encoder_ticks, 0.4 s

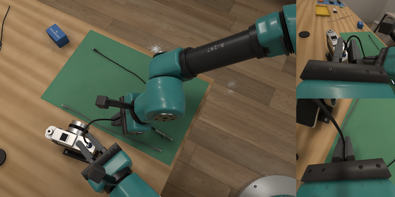R joints -3 62 67 155 -17 -9, 849 -67 46, 57 19 -80, 43 -90 10, 3. L joints -1 63 71 138 38 11, 880 28 135, 87 -48 -7, -48 -88 -1, 16. Camera 710 102 712, 12 -36 -93, -95 -32 0
2018,2756,2815,3807,1856,1944,3,2036,2765,2858,3614,2477,2178,16

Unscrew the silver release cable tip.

2018,2756,2815,3807,1856,1944,0,2042,2794,2700,3154,2538,2592,16
